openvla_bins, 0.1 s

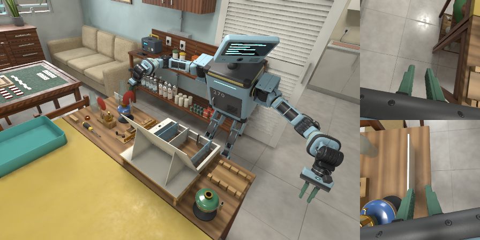R -385 -243 1573, -47 56 68, 46 -50 73, 22. L 548 339 871, -34 91 23, -78 -41 47, 22. Base. Camera 942, 7 -80 -59

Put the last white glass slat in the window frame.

113 122 133 127 137 133 51 128 128 128 128 128 128 51 128 128 128
